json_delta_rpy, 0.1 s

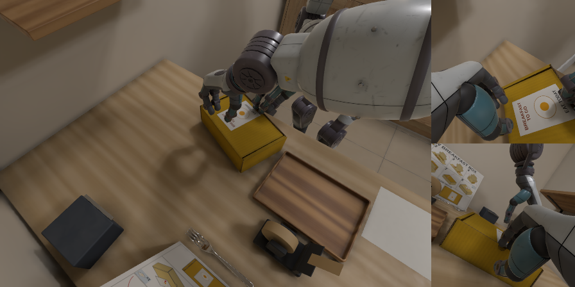R 515 30 851, 60 2 -80, 80 3 60, 33, tips 21 35 153, 30 87 156, 6 91 157. L 674 12 905, 5 4 -100, -20 98 3, 31, tips 22 -32 153, 30 -84 155, 6 -84 155. Base. Camera 901 369 1381, -28 -48 -84, -86 50 0

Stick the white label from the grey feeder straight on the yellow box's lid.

{"right": {"position": {"x": 0.8, "y": 0.1, "z": 0.0}, "grip": 0.14, "index": {"index_x": 0.0, "index_y": -1.2, "index_z": -0.5}, "middle": {"middle_x": -0.1, "middle_y": -1.7, "middle_z": -0.5}}}
